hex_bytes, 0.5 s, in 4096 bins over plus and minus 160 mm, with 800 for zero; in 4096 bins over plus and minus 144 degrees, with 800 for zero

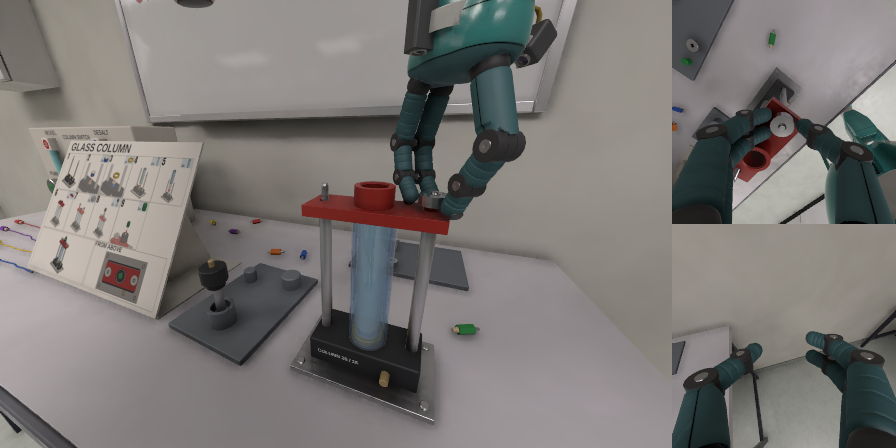R 552 -49 35, 50 53 69, 81 0 -58, 48, tips 0 -33 145, 12 32 146, -12 32 147. L 89 48 203, -1 100 0, 26 0 -97, 27, tips 0 23 145, 12 -22 147, -12 -22 146. Base. Head 46 21. Camera 1058, 0 36 93, 100 0 0

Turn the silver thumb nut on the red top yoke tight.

8008008008008008009E18008008008008008008008008008008017F4800800800F958007297AE8008A37C980088E7D3800800800800800
